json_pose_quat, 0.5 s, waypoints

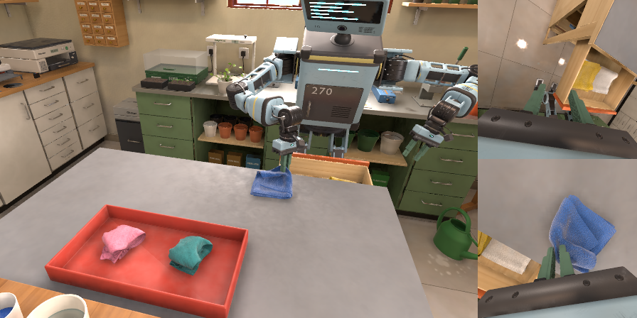R 554 -171 873, 11 1 -99, 73 -68 7, 10. L 335 339 884, 13 -35 -93, 16 -92 36, 46. Base. Camera 1543 -146 1476, -85 -18 -50, -22 98 2
{"right": {"position": [0.554, -0.171, 0.873], "rotation": [0.016, 0.914, 0.401, 0.051], "gripper": 0.010}, "left": {"position": [0.335, 0.339, 0.884], "rotation": [0.181, 0.978, 0.088, 0.048], "gripper": 0.046}, "base": [0.000, 0.000, 0.000]}

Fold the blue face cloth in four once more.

{"right": {"position": [0.580, -0.196, 0.943], "rotation": [-0.027, 0.931, 0.363, 0.029], "gripper": 0.005}, "left": {"position": [0.335, 0.338, 0.884]}}
